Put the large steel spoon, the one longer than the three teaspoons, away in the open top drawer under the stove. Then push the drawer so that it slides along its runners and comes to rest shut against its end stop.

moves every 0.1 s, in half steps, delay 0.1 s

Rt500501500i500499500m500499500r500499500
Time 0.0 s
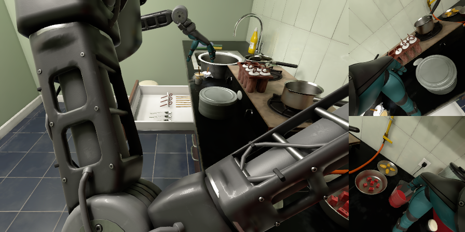C533 R591570296499600501600501499096t515488623i521606624m504606625r487607622e488563279 L533579497500600500400500501096t515512623i521394624m504394625r487393622e420546502

R499508515500502500500t500512501i500488501m500488500r500488500
R498520537500504500500t500512501i500486501
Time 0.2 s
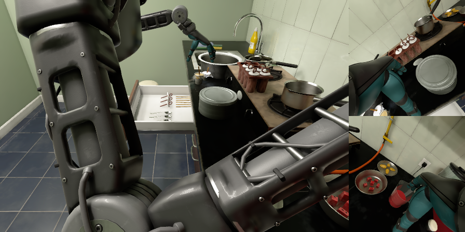C533 R591571297499600500600501498095t515492624i521601625m504603625r487603622e488563280 L533579496500600500400500501096t515512623i521394624m504394625r487393622e420546502

R492532560500506500500t500514501i500487500m500488500r500489500
R482540575500506500500t500513500i500488500m500488500r500488500
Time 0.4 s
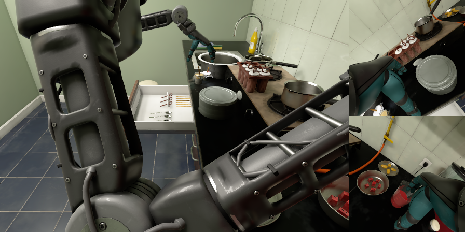C533 R590574303499600500600501496076t515501624i521591625m504594625r487594622e487565282 L533579496500600500400500501096t515512623i521394624m504394625r487393622e420546502

R472544581500508500500t500513500i500488500m500488500r500488500
R464546583500508500500t500511500i500494500m500488500r500489500
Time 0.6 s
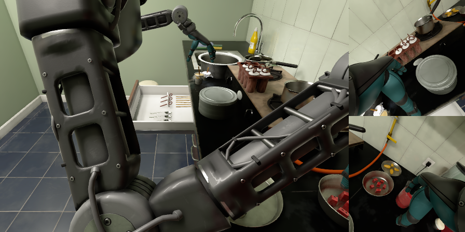C533 R588578309499600500600501494064t515508625i521585625m504588625r488588622e487566284 L533579497500600500400500501096t515512623i521394624m504394625r487393622e420546502

R457548582500508500500t500504500i500495500m500495500r500495500
R453552577500508500500t500503500i500497500m500495500r500495500
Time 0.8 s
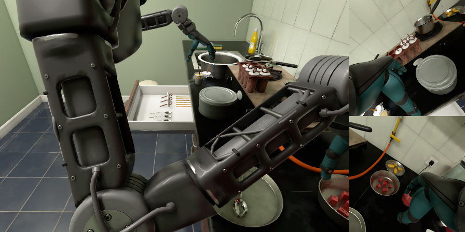C533 R583584321499600500600501491050t515515625i521580625m504580625r488581622e482571289 L533579497500600500400500501096t515512623i521394624m504394625r487393622e420546502

R449556570500508500500m500499500
R449560565500508500500t501512498i500493499m500496499
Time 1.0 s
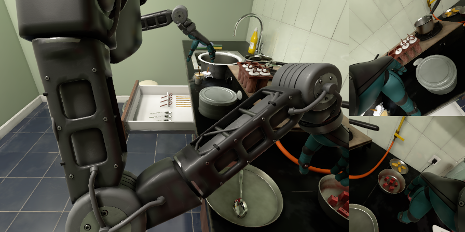C533 R579588326500600500599500488048t515515625i521578625m504579625r488579622e480573291 L533579497500600500400500501096t515512623i521394624m504394625r487393622e420546502

R447566560500508500500t500504500i500497500m500498500
R445570554502506499500t500498500i500501500m500499500
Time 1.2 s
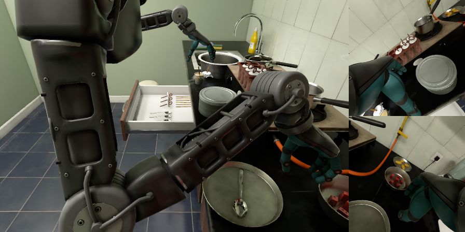C533 R572597335500600500599500485038t516522624i521574625m504576625r488578622e472576296 L533579497500600500400500501096t515512623i521394624m504394625r487393622e420546502

R439568542500506500500
R433564531500506500500m500501500
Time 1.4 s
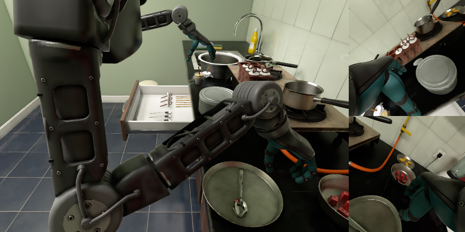C533 R567603339500600500599500483043t515519624i521576625m504577625r488578622e469577298 L533579497500600500400500501096t515512623i521394624m504394625r487393622e420546502

R431552521500504500500
R432540512500504500500
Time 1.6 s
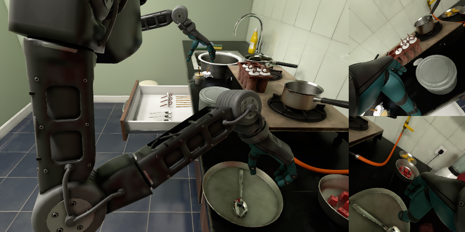C533 R558610342500600500598500481046t515517624i521577625m504577625r488578622e457577299 L533579497500600500400500501096t515512623i521394624m504394625r487393622e420546502

R439528507
R448520504
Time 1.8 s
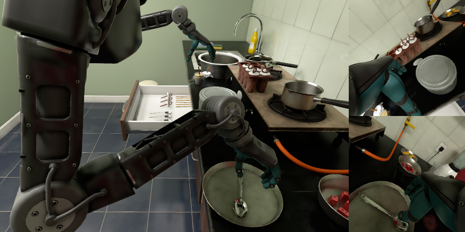C533 R553613343500600500598500480046t515516624i521577625m504577625r488578622e454576299 L533579497500600500400500501096t515512623i521394624m504394625r487393622e420546502

R467514502
R485506501
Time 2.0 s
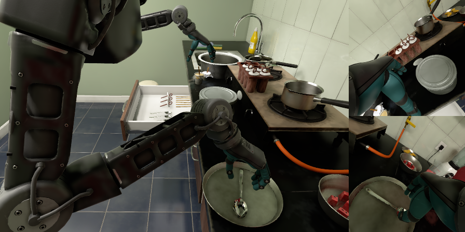C533 R548615344500600500598500480046t515516624i521577625m504577625r488578622e448575298 L533579497500600500400500501096t515512623i521394624m504394625r487393622e420546502

hold
hold
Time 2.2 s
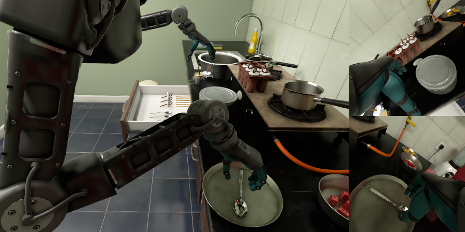C533 R547615344500600500598500480046t515516624i521577625m504577625r488578622e446574298 L533579497500600500400500501096t515512623i521394624m504394625r487393622e420546502

R502504499500502500500
R507526495500506500500
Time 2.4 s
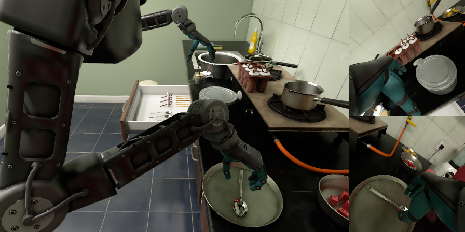C533 R547615344500600500598500479046t515516624i521577625m504577625r488578622e446574298 L533579496500600500400500501096t515512623i521394624m504394625r487393622e420546502

R513550495500508500500
R517562494500510500500
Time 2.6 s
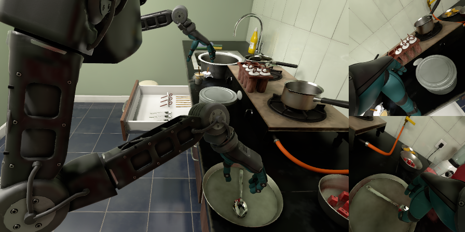C533 R548620343500600500597500477046t515516624i521577625m504577625r488578622e447575300 L533579497500600500400500501096t515512623i521394624m504394625r487393622e420547502

R515560495500508500500e507506512
R509554495500506500500e506504506
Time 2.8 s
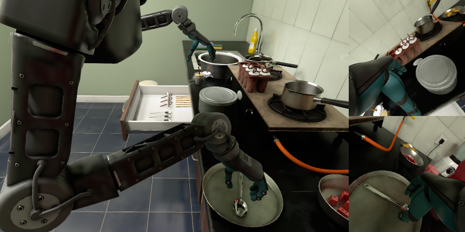C533 R550627343500600500596500473046t515516624i521577625m504577625r488578622e447576302 L533579497500600500400500501096t515512623i521394624m504394625r487393622e420546502

R505546496
R502538499
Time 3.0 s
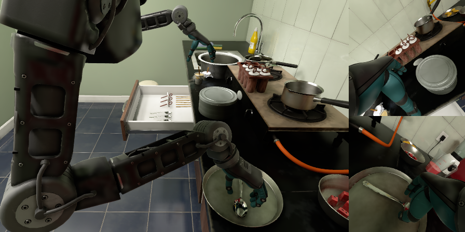C533 R550631342500600500596500472046t515516624i521577625m504577625r488578622e448576302 L533579496500600500400500501096t515512623i521394624m504394625r487393622e420546502

R500528500
R500514500
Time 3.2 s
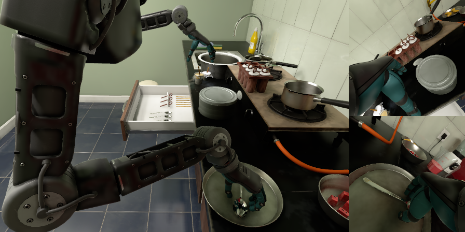C533 R550635342500600500596500472046t515516624i521577625m504577625r488578622e448576303 L533579497500600500400500501096t515512623i521394624m504394625r487393622e420546502

hold
R497508499
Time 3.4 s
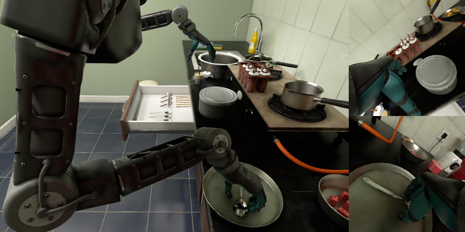C533 R550635342500600500596500472047t515515624i521577625m504577625r488578622e448576303 L533579496500600500400500501096t515512623i521394624m504394625r487393622e420546502

hold
Rt500505500i500496500m500496500r500495500
hold
Ri500496500m500495500r500495500
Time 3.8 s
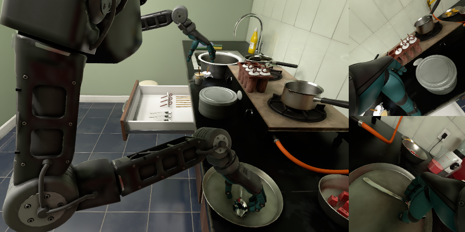C533 R550635342500600500596500472046t515515624i521576625m504576625r488576622e448576303 L533579496500600500400500501096t515512623i521394624m504394625r487393622e420546502

Ri500496500m500495500r500495500
Rt500505500i500496500m500496500r500495500
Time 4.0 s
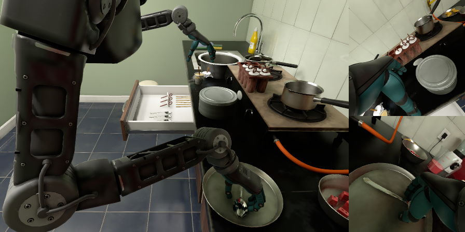C533 R550635342500600501596500472043t515516624i521574625m504573625r488573622e448576303 L533579496500600500400500501096t515512623i521394624m504394625r487393622e420546502

Ri500496500m500496500r500494500
Rt500501500i500496500m500496500r500495500
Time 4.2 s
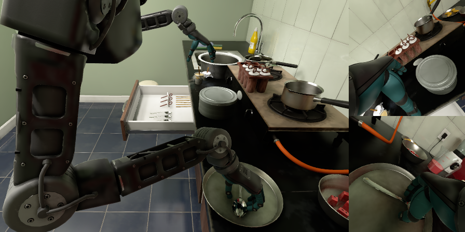C533 R550635342500600501596500472039t515516624i521572625m504569625r488569622e448576303 L533579496500600500400500501096t515512623i521394624m504394625r487393622e420546502

Ri500496500m500496500r500494500
Ri500495500m500496500r500494500
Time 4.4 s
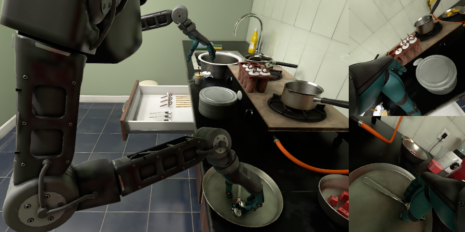C533 R551635342500600501596500472037t515516624i521570625m504567625r488565622e448576303 L533579496500600500400500501096t515512623i521394624m504394625r487393622e420547502

Ri500495500m500496500r500494500
Ri500495500m500496500r500494500
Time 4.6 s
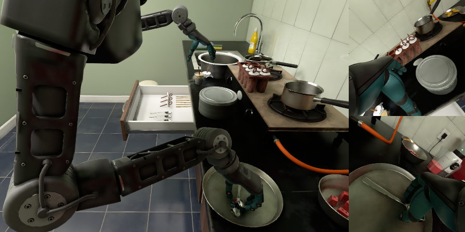C533 R551635342500600500596500472036t515515624i521569626m504564625r488561622e448576303 L533579496500600500400500501096t515512623i521394624m504394625r487393622e420547502

Ri500494500m500495500r500494500
Ri500494500m500495500r500494500
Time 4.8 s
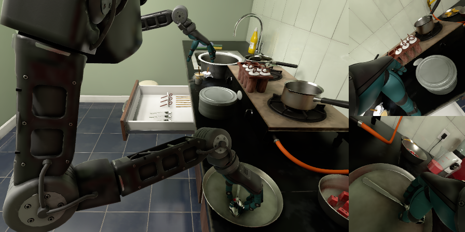C533 R551635342500600500596500472034t515515624i521567626m504562625r487558622e448576303 L533579496500600500400500501096t515512623i521394624m504394625r487393622e420547502

Ri500493499m500495500r500494499
Ri500492499m500495500
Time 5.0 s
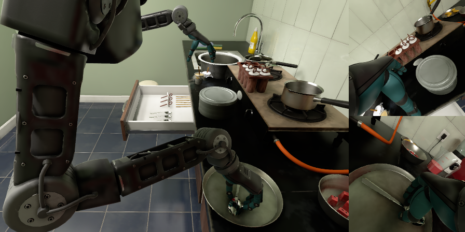C533 R551635342501600500596499472031t515516624i521565626m504559625r487555622e448576303 L533579496500600500400500501096t515512623i521394624m504394625r487393622e420547502

Rm500495500
Ri500495500m500495500r500499500
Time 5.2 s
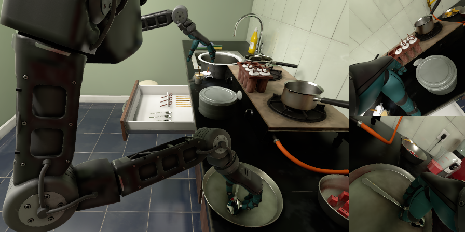C533 R551635342500600500596500472026t515517624i521561625m504556625r487552622e448576303 L533579496500600500400500501096t515512623i521394624m504394625r487393622e420546502

Ri500495500m500496500
Ri500495500
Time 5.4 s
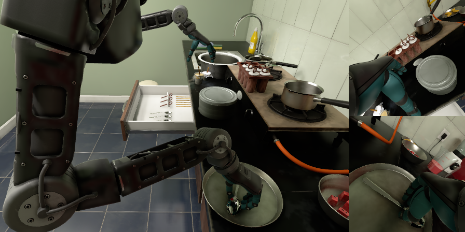C533 R551635342500600500596500472023t515517624i521558625m504553625r487551622e448576303 L533579496500600500400500501096t515512623i521394624m504394625r487393622e420547502

Ri500494500
Rt500508500i500497499
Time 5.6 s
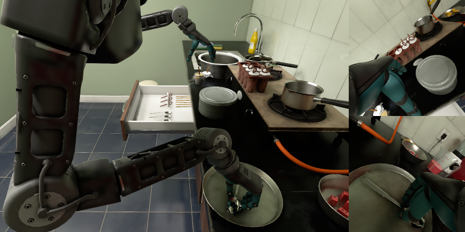C533 R551635342501600500596499472021t515517624i521555626m504551625r487551622e448576303 L533579496500600500400500501096t515512623i521394624m504394625r487393622e420546502

Rt501514499i499495498m500498499
Rt501519497i499492496m500496498
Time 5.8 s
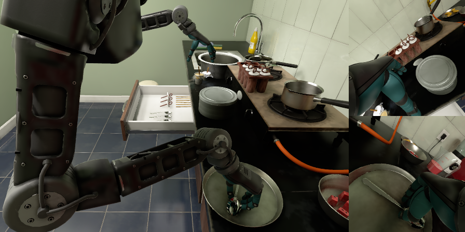C533 R551635342501600500596499472017t515520624i521553626m504550625r487551622e448576303 L533579496500600500400500501096t515512623i521394624m504394625r487393622e420546502

Rt502518496i499493497
R502506499i500495498m500496499r500498500
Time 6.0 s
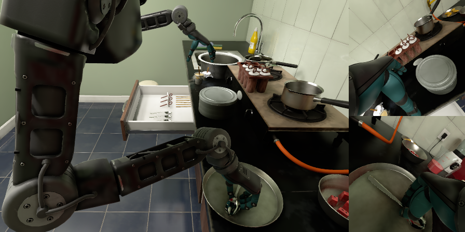C533 R550635342500600501596501472009t515525624i520549624m504548624r487551622e448576303 L533579497500600500400500501096t515512623i521394624m504394625r487393622e420546502

R511498502i500496499m500496499r500498499
R519486506t500505499i500496499m500496499r501496498
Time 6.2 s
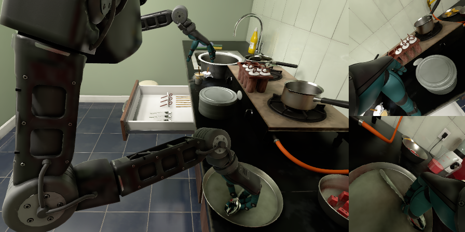C533 R550635342499600500596501472000t516534622i520547623m504546623r487551622e448577303 L533579496500600500400500501096t515512623i521394624m504394625r487393622e420547502

R529464511499496498500t500506499m500498500
R535442515500492500500t500507499i500495499r500499500
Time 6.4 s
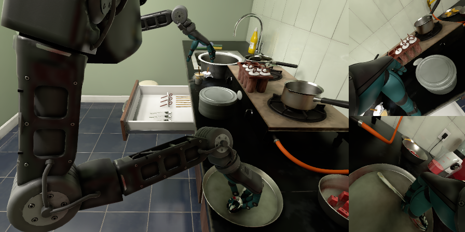C533 R553633343500600500596500472000t516535622i521546623m504543623r488549621e451577304 L533579497500600500400500501096t515512623i521394624m504394625r487393622e420547502

R535422519500490500500t500508498
R531410527500488500500i499494498
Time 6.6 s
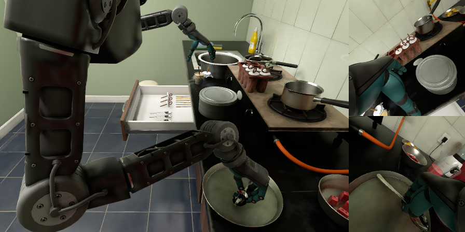C533 R556628344500600500597500475000t516536622i521547624m504543623r488548621e453578304 L533579497500600500400500501096t515512623i521394624m504394625r487393622e420547502

R525408540500486500500t500508498i499493497r500499500e550508507
R522410549500486500500e557508515
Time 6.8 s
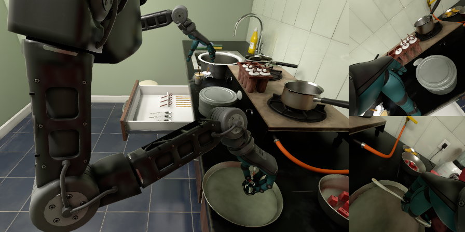C533 R559619347500600500598500479000t516536622i521546624m504543623r487549621e457579304 L533579496500600500400500501096t515512623i521394624m504394625r487393622e420547502

R520416561500484500500t501508498
R517424570500482500500r501498499
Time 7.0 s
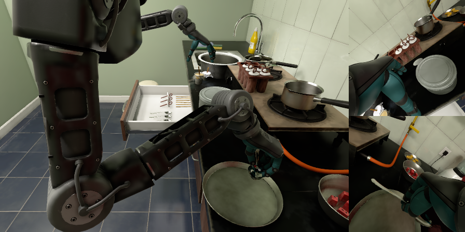C533 R563607353500600500599500485000t515536623i522546624m504543624r487549621e466580307 L533579496500600500400500501096t515512623i521394624m504394625r487393622e420546502

R510434579501482502500
R500440583501482502500t501508497
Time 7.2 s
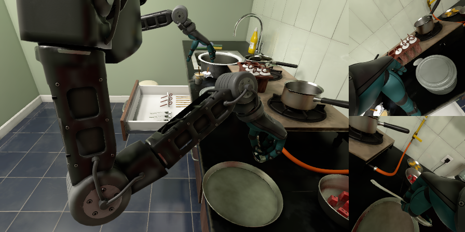C533 R564599361500600500600500492000t516536623i522546624m504543624r488548621e473581312 L533579497500600500400500501096t515512623i521394624m504394625r487393622e420546502

R486448578502484499500r499500500e544502533
R473456567502486499500e541496508
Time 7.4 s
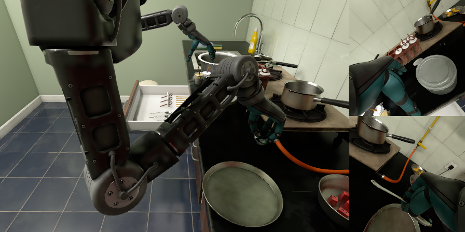C533 R564594368500600500600500497000t516537623i522546624m504543624r488547621e475581315 L533579497500600500400500501096t515512623i521394624m504394625r487393622e420546502

R462468548500488500500e525494497
R460476530500492500500r501499500e504498499
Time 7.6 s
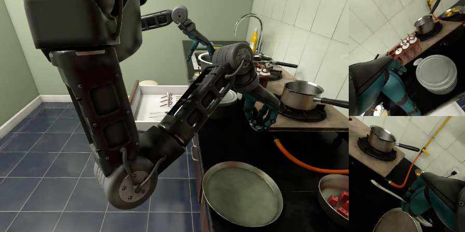C533 R562590376500600500600500502000t516537622i522546624m504543624r487548621e480581316 L533579497500600500400500501096t515512623i521394624m504394625r487393622e420547502

R471488515501496502500
R489496504501498502500
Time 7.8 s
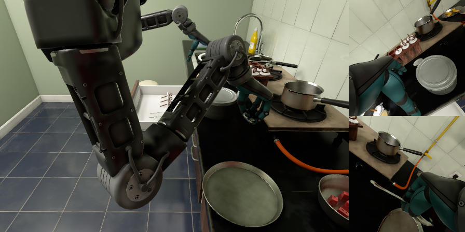C533 R557587379501600500600499506000t516537622i522546624m504543624r487548621e481581316 L533579496500600500400500501096t515512623i521394624m504394625r487393622e420546502

R500500500
hold
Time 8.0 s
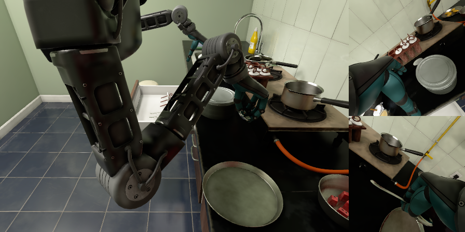C533 R556586380500600500600500506000t516537622i522546624m504543624r488547621e480581316 L533579497500600500400500501096t515512623i521394624m504394625r487393622e420546502

hold
hold
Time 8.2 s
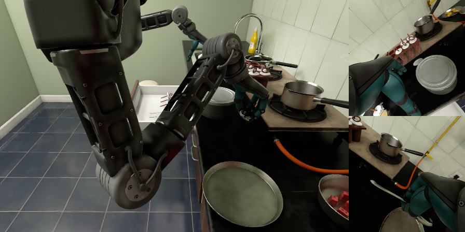C533 R556587380500600500600500506000t516537622i522546624m504543624r488547621e480581316 L533579497500600500400500501096t515512623i521394624m504394625r487393622e420546502

B500501502
B500504509
